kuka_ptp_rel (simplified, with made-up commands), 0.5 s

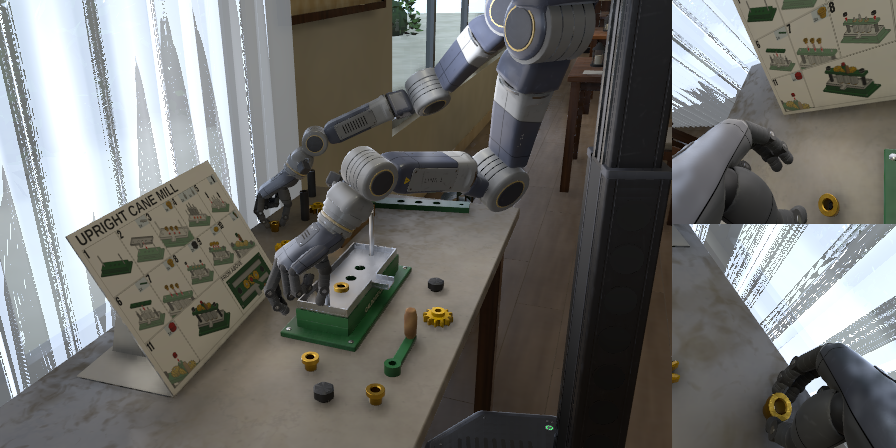R joints 33 50 -77 39 56 -30 -2, 647 -257 27, 0 0 -100, 98 17 0, 22, tips 15 30 124, 24 67 125, 6 67 125, -10 40 64, -21 39 57. L joints -57 24 95 104 -12 -66 -20, 448 335 131, 0 0 -100, -91 -42 0, 44, tips 15 -17 124, 24 -76 125, 7 -76 125, -10 -40 66, -21 -40 60. Torso joints 679. Base. Camera 241 1200 622, 15 -91 -37, -99 -15 -3

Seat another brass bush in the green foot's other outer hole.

R: PTP_REL {A1 4.04, A2 0.74, A3 -4.42, A4 13.89, A5 -5.58, A6 -6.27, A7 7.05}
R: GRIP(6.5)
R: SET_thumb({thumb_x -1.1, thumb_y 0.9, thumb_z -0.8})
R: SET_index({index_x 0.0, index_y -1.2, index_z -0.6})
R: SET_middle({middle_x 0.1, middle_y -1.0, middle_z -0.3})
R: SET_ring({ring_x 0.1, ring_y -0.2, ring_z -3.7})
R: SET_little({little_x -0.2, little_y 0.1, little_z -2.7})
L: PTP_REL {A1 -0.04, A2 -0.05, A3 0.08, A4 0.04, A5 0.09, A6 -0.01, A7 -0.03}
